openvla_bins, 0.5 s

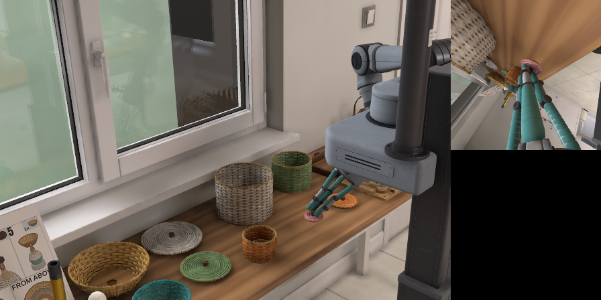R 270 180 1719, -67 74 12, 70 57 44, 19. Base. Camera 929, -4 -92 -39

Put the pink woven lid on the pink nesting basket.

61 115 70 127 105 118 28 128 128 128
